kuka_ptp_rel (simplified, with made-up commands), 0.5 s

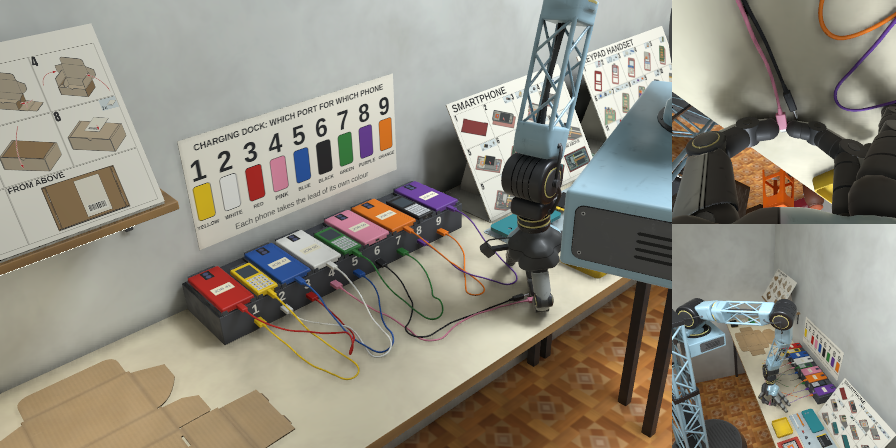R joints 58 75 15 121 50 -27 -43, 357 -310 3, -6 -10 -99, 51 -86 5, 8, tips 0 -18 157, 30 123 158, 0 13 160, -30 122 159. Torso joints 793. Base. Camera 17 808 822, 52 -71 -48, -83 -55 -8

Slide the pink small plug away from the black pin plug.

PTP_REL {A1 3.16, A2 0.64, A3 2.22, A4 3.75, A5 -8.46, A6 -7.23, A7 3.57}
GRIP(0.0)
SET_thumb({thumb_x 0.0, thumb_y 4.1, thumb_z -1.1})
SET_index({index_x 0.0, index_y -10.6, index_z 6.8})
SET_middle({middle_x 0.0, middle_y -6.7, middle_z -2.8})
SET_ring({ring_x 0.0, ring_y -12.7, ring_z 9.4})
